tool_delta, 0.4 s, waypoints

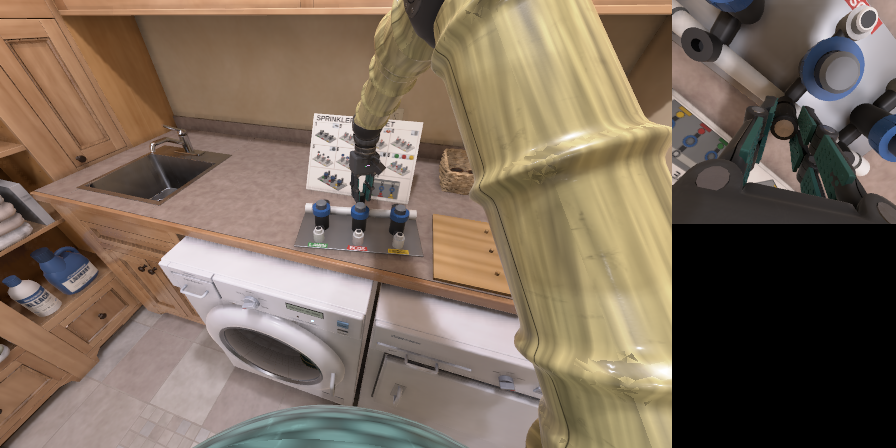R 85 457 699, -1 100 0, -96 -1 -29, 27. Base. Camera 559, 0 65 76, 100 0 0

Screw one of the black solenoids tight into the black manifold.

R500500502500501499512 B500500500
